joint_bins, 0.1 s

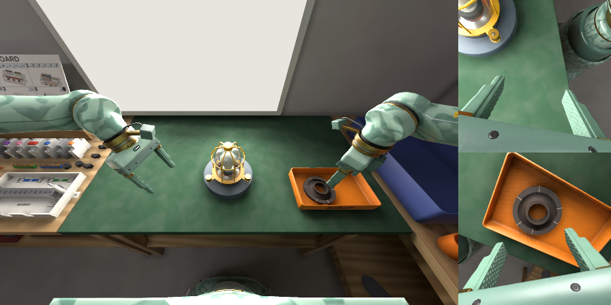R joints 118 70 -117 121 -118 94 -18, 415 -331 136, 1 -1 -100, 64 -77 1, 80. L joints 123 57 -125 118 -80 69 -85, 398 194 155, -16 -40 -90, -93 37 0, 80. Torso joints 293. Base. Head 0 49. Camera 163 0 525, 66 0 -75, 0 -100 0

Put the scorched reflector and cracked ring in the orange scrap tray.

134 131 130 133 129 137 125 186 128 128 128 128 128 128 128 186 128 128 128 128 128 128
